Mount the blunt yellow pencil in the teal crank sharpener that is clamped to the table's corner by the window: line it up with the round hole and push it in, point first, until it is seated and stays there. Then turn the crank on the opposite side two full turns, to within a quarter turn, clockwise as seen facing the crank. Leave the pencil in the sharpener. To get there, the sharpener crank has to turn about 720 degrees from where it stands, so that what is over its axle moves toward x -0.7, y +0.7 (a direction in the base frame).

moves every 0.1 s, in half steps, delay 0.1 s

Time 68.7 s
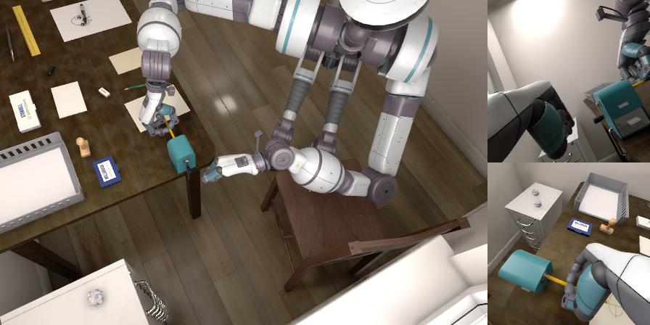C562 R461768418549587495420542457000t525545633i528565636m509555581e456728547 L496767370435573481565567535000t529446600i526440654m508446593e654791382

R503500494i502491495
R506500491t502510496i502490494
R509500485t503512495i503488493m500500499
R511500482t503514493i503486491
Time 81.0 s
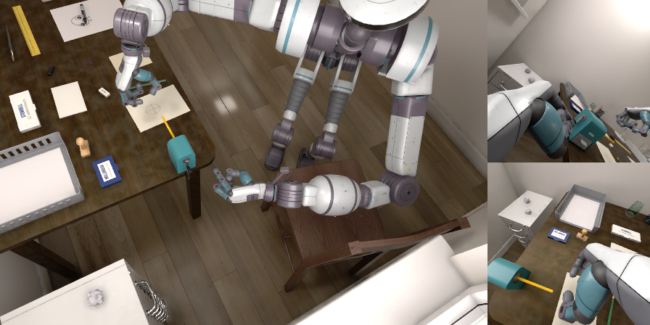C562 R443747435549587495420542457019t524530633i525586635m509554593e461735552 L506770378428517567569509572000t529445600i526441653m508446593e673788379

hold
hold
hold
hold
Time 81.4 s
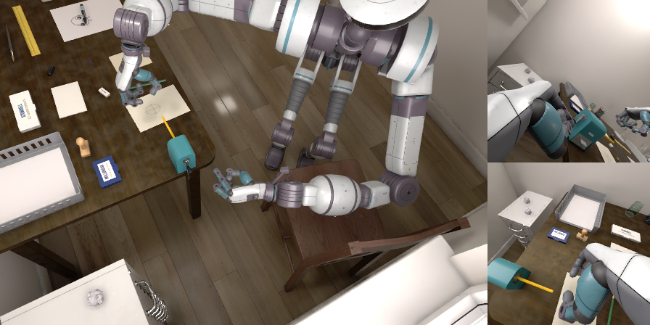C562 R443747435549587495420542457019t524530633i525586635m509554593e461735552 L506770378428517567569509572000t529445600i526441653m508446593e673788379

hold
hold
hold
hold
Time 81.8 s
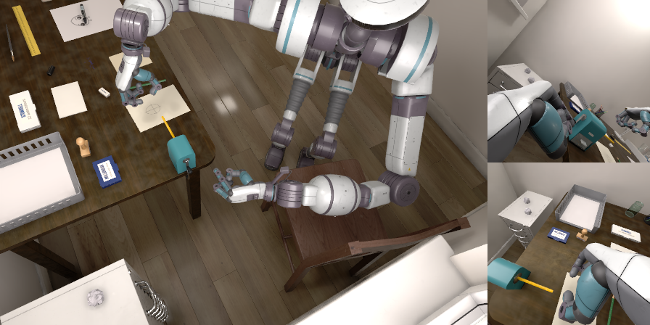C562 R443747435549587495420542457019t524530633i525586635m509554593e461735552 L506770378428517567569509572000t529445600i526441653m508446593e673788379

done
